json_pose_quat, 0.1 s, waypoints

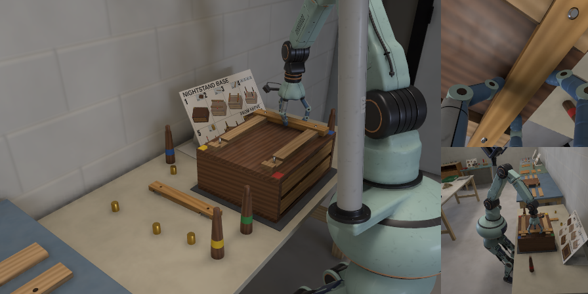R 413 -111 186, 0 2 -100, 29 -96 -1, 67, tips 0 -23 148, 41 28 146, -43 28 146. Base. Camera -499 819 752, 73 -50 -47, -57 -82 -1
{"arm": {"position": [0.413, -0.111, 0.186], "rotation": [0.008, -0.990, -0.144, -0.002], "gripper": 0.067, "thumb": [0.000, -0.023, 0.148], "index": [0.041, 0.028, 0.146], "middle": [-0.043, 0.028, 0.146]}, "base": [0.000, 0.000, 0.000]}

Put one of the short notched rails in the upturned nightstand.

{"arm": {"position": [0.415, -0.115, 0.180], "rotation": [0.005, -0.990, -0.140, 0.000], "gripper": 0.052, "thumb": [0.000, -0.014, 0.143], "index": [0.045, 0.011, 0.147], "middle": [-0.040, 0.011, 0.148]}}
